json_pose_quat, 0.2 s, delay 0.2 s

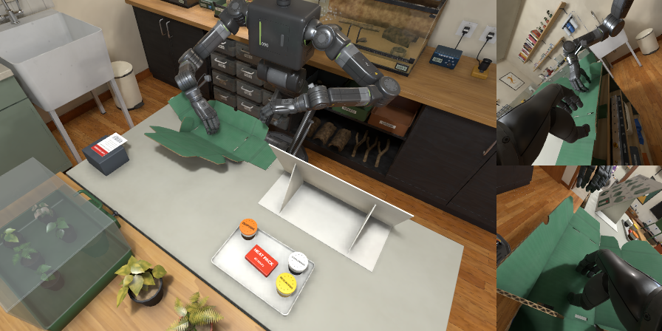R 490 -58 817, 0 0 -100, 12 99 0, 46, tips 15 16 125, 21 76 125, 4 77 125, -12 77 122, -28 80 109. L 386 185 902, 18 -34 -92, -36 85 -39, 38, tips 15 -21 124, 21 -73 125, 4 -75 125, -12 -73 122, -27 -74 109. Base. Camera 1211 633 1660, -55 -37 -75, -57 82 1
{"right": {"position": [0.490, -0.058, 0.817], "rotation": [0.001, 0.061, 0.998, 0.000], "gripper": 0.046, "thumb": [0.015, 0.016, 0.125], "index": [0.021, 0.076, 0.125], "middle": [0.004, 0.077, 0.125], "ring": [-0.012, 0.077, 0.122], "little": [-0.028, 0.080, 0.109]}, "left": {"position": [0.386, 0.185, 0.902], "rotation": [0.056, -0.200, 0.960, -0.190], "gripper": 0.038, "thumb": [0.015, -0.021, 0.124], "index": [0.021, -0.073, 0.125], "middle": [0.004, -0.075, 0.125], "ring": [-0.012, -0.073, 0.122], "little": [-0.027, -0.074, 0.109]}, "base": [0.000, 0.000, 0.000]}

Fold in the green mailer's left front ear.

{"right": {"position": [0.488, -0.058, 0.808], "rotation": [-0.001, 0.061, 0.998, -0.004], "gripper": 0.047, "thumb": [0.015, 0.018, 0.125], "index": [0.021, 0.082, 0.126], "middle": [0.004, 0.079, 0.126], "little": [-0.028, 0.079, 0.109]}, "left": {"position": [0.346, 0.188, 0.880], "rotation": [0.109, -0.236, 0.931, -0.257], "gripper": 0.029, "thumb": [0.015, -0.030, 0.123], "index": [0.021, -0.067, 0.125], "middle": [0.004, -0.070, 0.125], "ring": [-0.012, -0.069, 0.122], "little": [-0.027, -0.071, 0.109]}}
